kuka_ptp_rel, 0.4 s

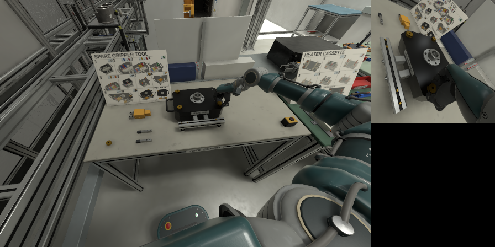R joints 77 76 -84 93 99 -48 -19, 553 -350 954, 0 2 -100, 86 51 1, 14, tips 15 27 124, 15 66 125, 7 45 70, -10 42 62, -22 40 56. Torso joints 707. Base. Head -17 52. Camera 124 -27 1422, 59 -18 -79, -29 -96 0

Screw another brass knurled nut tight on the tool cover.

PTP_REL {A1 0.02, A2 0.03, A3 0.00, A4 0.10, A5 -0.08, A6 0.00, A7 0.10}
GRIP(8.4)
SET_thumb({thumb_x -16.7, thumb_y 8.0, thumb_z 0.0})
SET_index({index_x 16.6, index_y -7.9, index_z 0.1})
